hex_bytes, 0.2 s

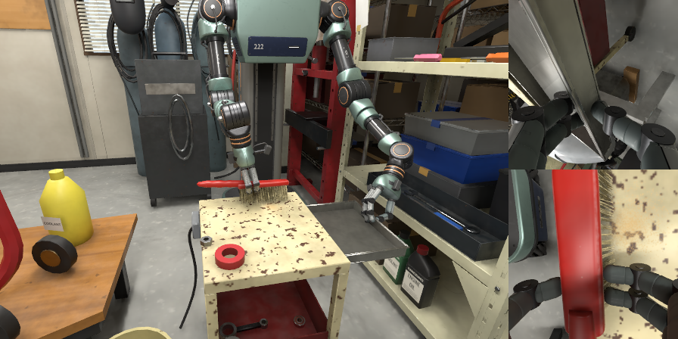R -6 372 777, 19 98 4, 21 0 -98, 34, tips 0 -35 131, 12 17 131, -12 17 131. L 352 433 708, -50 65 -57, 81 58 -6, 0, tips 0 6 144, 12 -9 146, -12 -11 147. Camera 412, 0 37 93, 100 -1 0

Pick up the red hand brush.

800800800800800800C148008227F58007F080180080C7FA800800800800800800FFF800800800800800800800800800
